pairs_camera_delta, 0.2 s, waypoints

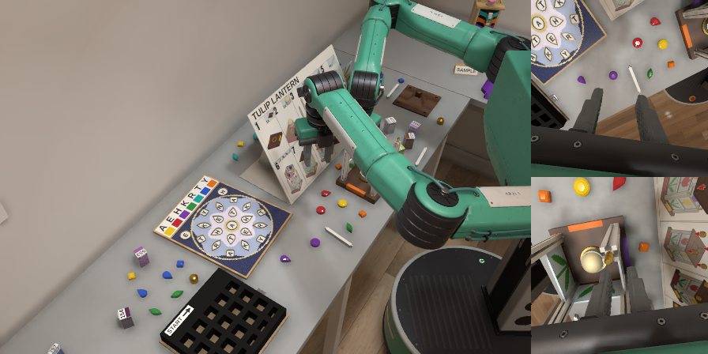R 256 -92 1519, 1 69 72, -79 -44 43, 19. L 127 -45 1295, 1 69 72, 97 -17 16, 40. Base. Camera 1176, -1 -68 -73

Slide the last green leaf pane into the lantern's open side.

R: position x=+7 y=-47 z=-31 rotation rx=+0.3 ry=+0.2 rz=+0.2 | L: position x=+0 y=+0 z=+0 | base forward=+0 left=+0 turn_left=+0.0
